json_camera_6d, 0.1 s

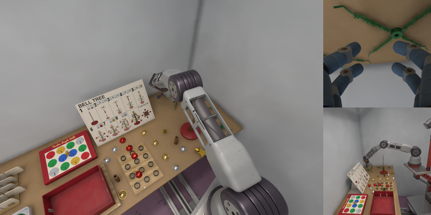R 103 -81 1154, 54 31 78, -40 -73 56, 45, tips 18 -30 147, 18 31 147, -18 31 146, -18 -30 147. Base. Camera 939, 0 -63 -78
{"arm": {"position": [0.103, -0.081, 1.154], "rotation": [-0.741, 0.616, 0.268, -0.400, -0.725, 0.561], "gripper": 0.045, "thumb": [0.018, -0.030, 0.147], "index": [0.018, 0.031, 0.147], "middle": [-0.018, 0.031, 0.146], "ring": [-0.018, -0.030, 0.147]}, "base": [0.000, 0.000, 0.000]}

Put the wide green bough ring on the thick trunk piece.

{"arm": {"position": [0.104, -0.102, 1.198], "rotation": [-0.654, 0.713, 0.253, -0.526, -0.669, 0.525], "gripper": 0.045, "thumb": [0.018, -0.030, 0.147], "index": [0.018, 0.031, 0.147], "middle": [-0.018, 0.031, 0.146], "ring": [-0.018, -0.030, 0.147]}, "base": [0.000, 0.000, 0.000]}
